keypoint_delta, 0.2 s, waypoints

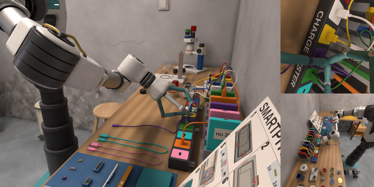R 192 362 689, 77 63 -13, 57 -76 -30, 0, tips 0 -2 162, 5 4 168, -7 5 167. Base. Camera 409, 0 36 93, 100 1 0

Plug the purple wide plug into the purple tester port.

R500499501500502500500502500t500495502i496497496m505497497 B500500500
